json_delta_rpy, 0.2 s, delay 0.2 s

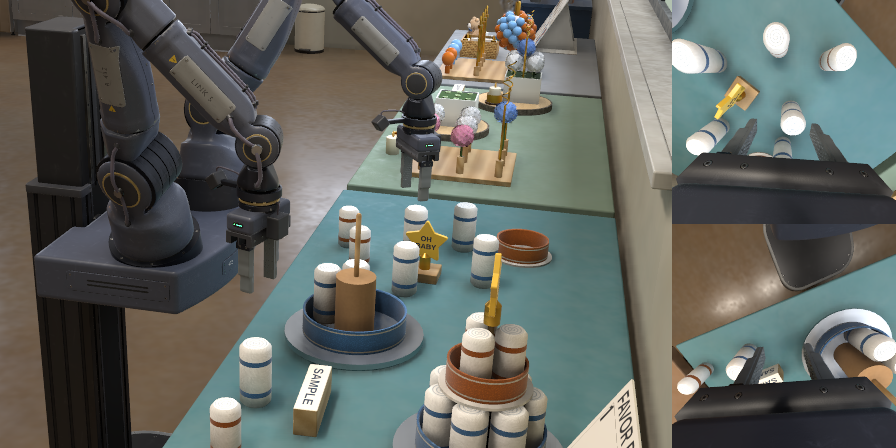R 289 -280 152, 0 0 -100, 30 95 0, 55. L 467 229 151, 0 0 -100, -52 85 0, 76. Base. Camera 679 -1606 781, -19 91 -36, 98 21 3

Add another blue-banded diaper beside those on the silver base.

{"right": {"position": {"x": 0.0, "y": 0.1, "z": -0.5}}, "left": {"position": {"x": 0.5, "y": 3.1, "z": -5.6}}}
